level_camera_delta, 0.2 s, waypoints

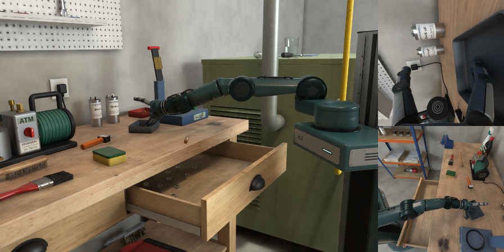R -214 252 1371, -82 25 50, 22 97 -13, 106, tips 0 -64 122, 10 60 124, -10 60 124. Camera 1203, -1 22 97, 100 2 0

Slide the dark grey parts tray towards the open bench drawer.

R531503484500500499500t500500500i500509496m500509496
